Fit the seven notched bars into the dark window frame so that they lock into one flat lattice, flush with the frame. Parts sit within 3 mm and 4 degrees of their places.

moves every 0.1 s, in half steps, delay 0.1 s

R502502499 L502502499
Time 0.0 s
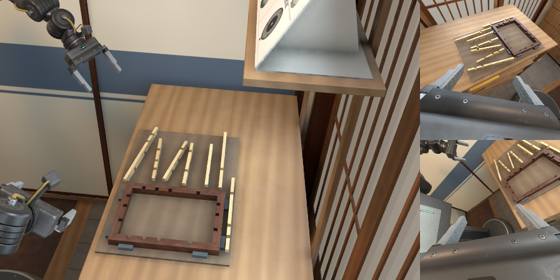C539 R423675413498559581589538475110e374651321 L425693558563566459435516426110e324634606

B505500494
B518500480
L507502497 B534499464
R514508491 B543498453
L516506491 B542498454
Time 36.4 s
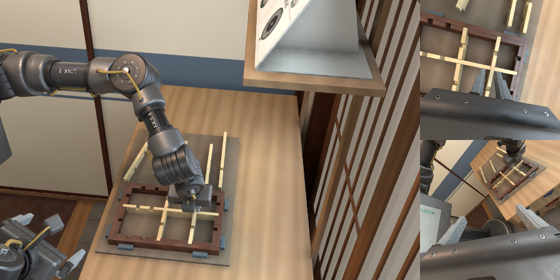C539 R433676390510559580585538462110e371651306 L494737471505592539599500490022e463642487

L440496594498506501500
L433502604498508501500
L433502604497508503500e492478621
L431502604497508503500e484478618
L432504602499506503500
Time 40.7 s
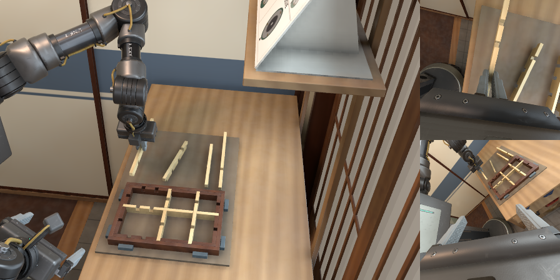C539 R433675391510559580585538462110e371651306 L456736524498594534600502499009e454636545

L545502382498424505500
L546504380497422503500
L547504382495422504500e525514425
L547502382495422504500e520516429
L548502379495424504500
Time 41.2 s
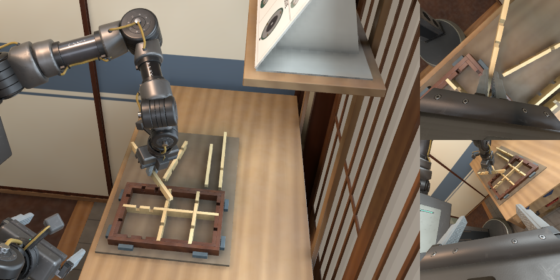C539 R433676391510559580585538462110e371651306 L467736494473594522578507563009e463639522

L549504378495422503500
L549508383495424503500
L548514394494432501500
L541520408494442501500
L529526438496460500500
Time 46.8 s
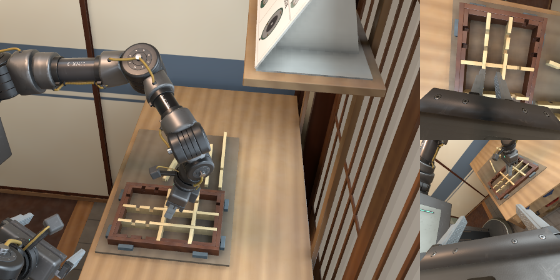C539 R433676391510559580585538462110e371651306 L481737466467594510528500596022e465645501

L499502604501576502500
L499502604501576502500
L499502604503578501500
L501502603503580501500e488464554
L502502600503578501500e484462560
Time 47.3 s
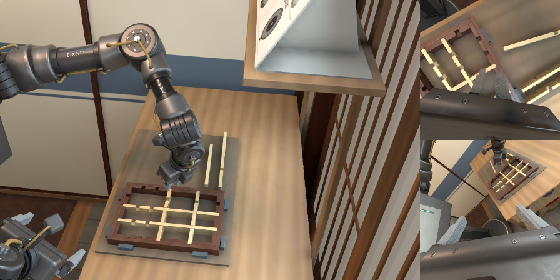C539 R433676391510559580585538462110e371651306 L480737493480594529583500556022e463636514

L501500598503578501500e482478576
L503502598503578501500e479492593
L503506598503576501500e474498600
L503512587502568499500e471510599
L502516567502554499500e472518588
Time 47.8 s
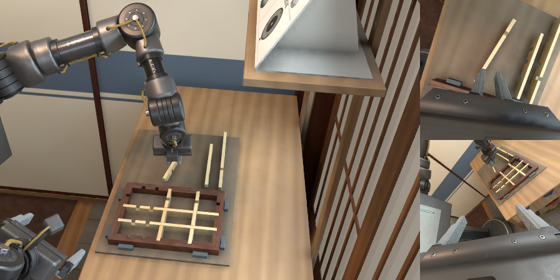C539 R433676391510559580585538462110e371651306 L480737519503593537600500491022e458634536

L503514540502534499500e481514555
L503512521502518499500e489508529
hold
hold
hold
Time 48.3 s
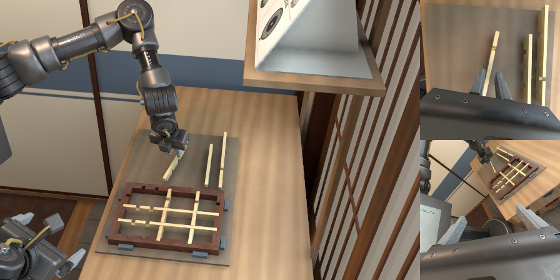C539 R433676391510559580585538462110e371651306 L480740526512593536595499469022e455637543

hold
L503514501501500502500
L501528502e503526507
L500542500e505540511
L500550500
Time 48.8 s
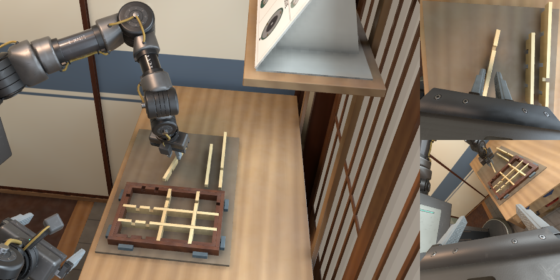C539 R433676390510559580585538462110e371651306 L480744527511593536595500469022e456642544

L502540499
L502524499e501520506
Le497514512
hold
hold
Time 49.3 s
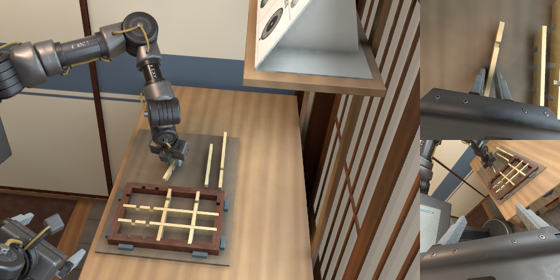C539 R433675391510559580585538462110e371651306 L480749527511593536595500469022e457647544

L502502499500500500478
hold
hold
hold
hold
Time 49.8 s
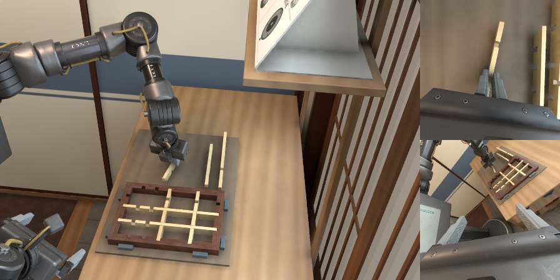C539 R433676391510559580585538462110e371651306 L480749527512593536595500469009e457647544

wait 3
L502494499
L502482499
L501464497
L499452494
L493450475500498500500
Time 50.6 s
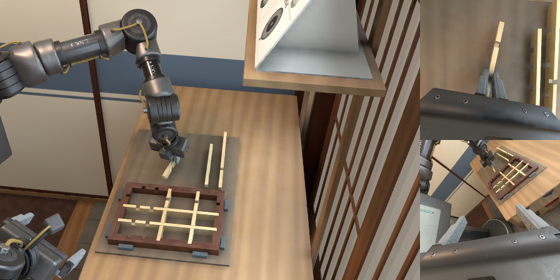C539 R433676391510559580585538462110e371651306 L480744526512593536595500469009e456643545

L484456452499494498500
L471474419500490496500e520470438
L460488389499488494500e529466401
L453498374498486492500e529466372
L450500369497486493500e523476364
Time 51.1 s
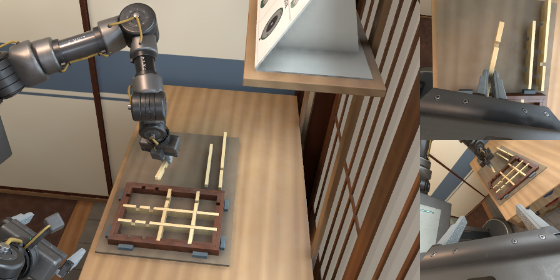C539 R433676391510559580585538462110e371651306 L473736508513592536597495476009e461635526

L449504370497486493500e514482359
L449508371497486493500e502482352
L454514387499486494500e494490364
L462518403499488494500
L475526432498492496500
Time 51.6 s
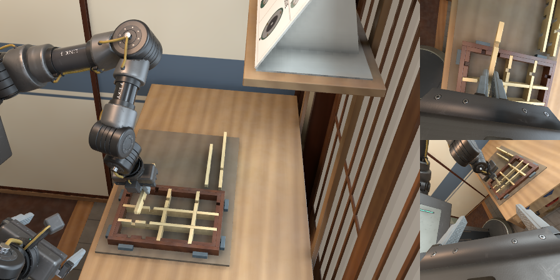C539 R433676390510559580585538462110e371651306 L460737477515592537599488488009e462633490

L488530464
L499526487
L500518496500500500500
hold
L502504499
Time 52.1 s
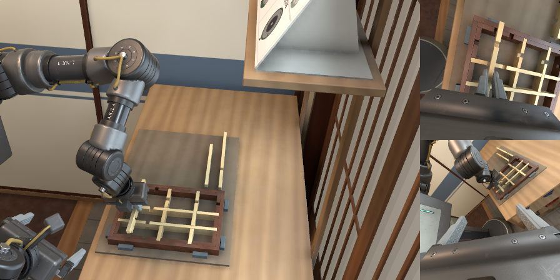C539 R433676391510559580585538462110e371651306 L457742469516592537599487491009e462638484

hold
hold
hold
hold
L502504499
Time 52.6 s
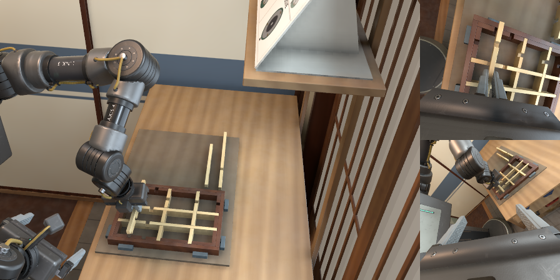C539 R433676391510559580585538462110e371651306 L457742470516592537599487491009e462638484

L504508498499500498500
L504510498
L502510499
L501508502
L502506504
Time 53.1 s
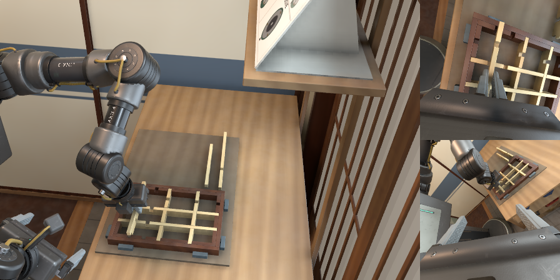C539 R433676391510559580585538462110e371651306 L457744470517592536599486491009e462639484

hold
L503506501
L504508498
L503512497
L501512497
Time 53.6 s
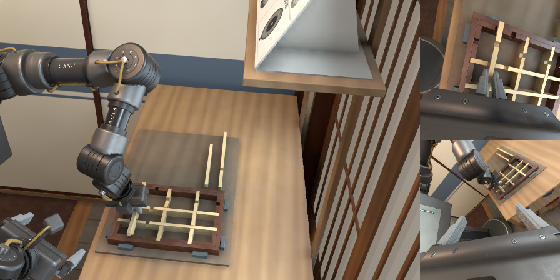C539 R433676391510559580585538462110e371651306 L457745470517592536599486491009e462640484

L501514497
L500512500
L499508503
L496506502
L496506502
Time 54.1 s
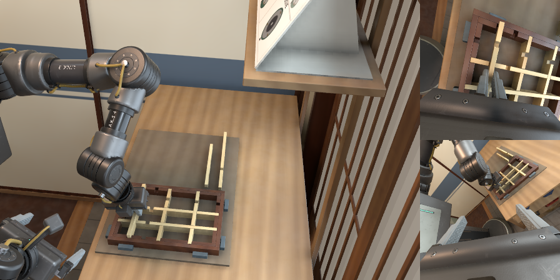C539 R433676390510559580585538462110e371651306 L457747470517592536598485491009e462641484

L496508500500500504500
L500508500501500511500
L502510499500500515500
L502512499500500515500
L502512499501500513500
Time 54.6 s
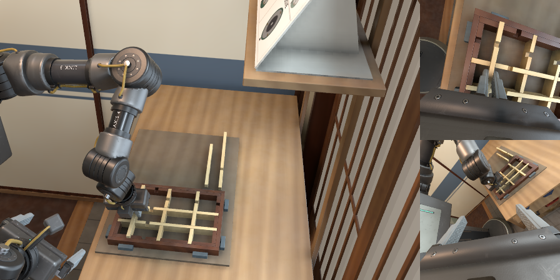C539 R433676391510559580585538462110e371651306 L456748470509593537599494491009e463643486

L502514499501500511500
L503512501502500508500
hold
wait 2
L503506501
L503504501500500500513
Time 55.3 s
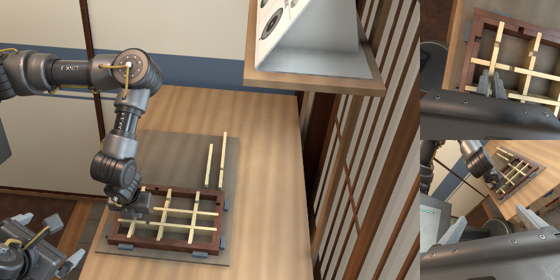C539 R433676391510559580585538462110e371651306 L456749470504593537600500491009e463644487

L503502501
hold
hold
hold
hold
hold
